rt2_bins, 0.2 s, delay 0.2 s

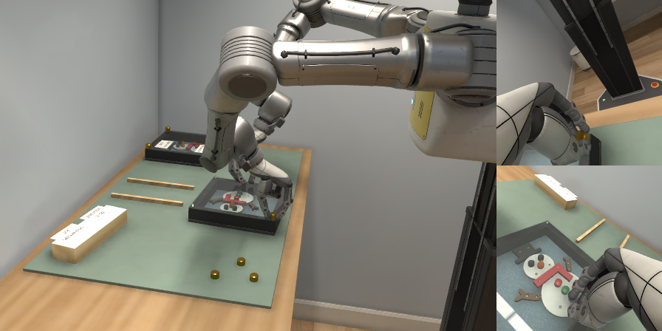R 527 -214 70, -19 17 -97, 96 24 -15, 5, tips 17 40 134, 26 61 136, 7 61 135, -11 44 71. L 431 -16 68, 1 -1 -100, 91 40 0, 9, tips 17 -38 134, 25 -63 136, 6 -64 135, -11 -46 61. Base. Camera 353 1172 635, 12 -93 -35, -99 -15 6

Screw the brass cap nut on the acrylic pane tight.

0 128 128 128 128 128 128 225 128 128 128 128 128 128 128 128 128 128 128 128 128 127 128 128 128 42 255 128 128 128 128 128 128 128 128 128 128 128 128 128 128 128
